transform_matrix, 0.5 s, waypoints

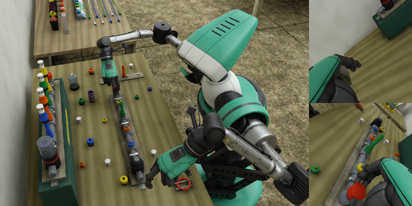R 498 -300 82, -3 4 -100, 0 100 4, 25, tips 15 25 124, 24 66 125, 5 66 125, -10 43 56, -22 42 51. L 443 399 273, 0 0 -100, -100 0 0, 96, tips 15 12 123, 24 -105 124, 6 -106 125, -10 -40 66, -21 -39 59. Base. Camera 611 865 1001, -19 -72 -67, -96 27 -1
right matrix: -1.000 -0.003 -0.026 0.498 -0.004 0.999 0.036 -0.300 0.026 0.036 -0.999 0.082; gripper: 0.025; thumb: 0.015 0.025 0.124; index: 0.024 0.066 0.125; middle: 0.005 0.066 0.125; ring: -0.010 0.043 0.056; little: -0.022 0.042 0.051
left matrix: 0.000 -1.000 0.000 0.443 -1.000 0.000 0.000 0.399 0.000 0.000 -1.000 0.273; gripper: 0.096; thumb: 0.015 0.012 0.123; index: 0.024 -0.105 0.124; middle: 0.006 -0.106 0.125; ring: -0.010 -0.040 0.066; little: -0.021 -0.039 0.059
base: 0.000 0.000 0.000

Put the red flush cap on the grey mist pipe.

right matrix: -0.837 0.548 -0.003 0.498 0.547 0.836 0.042 -0.301 0.026 0.033 -0.999 0.079; gripper: 0.011; thumb: 0.018 0.053 0.115; index: 0.022 0.051 0.121; middle: 0.005 0.053 0.120
left index: 0.023 -0.106 0.124
